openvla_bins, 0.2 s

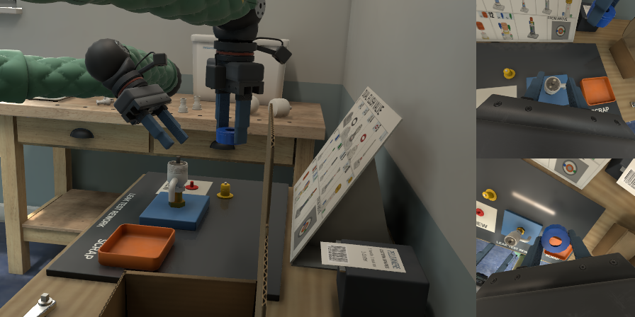R -12 -44 858, -5 96 27, 52 25 -81, 50. L -124 -38 986, 65 75 -11, -41 22 -88, 44. Base. Camera 396, 5 -96 -26

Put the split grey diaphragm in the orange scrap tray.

128 128 128 128 128 128 93 130 134 128 126 130 127 69 128 128 128
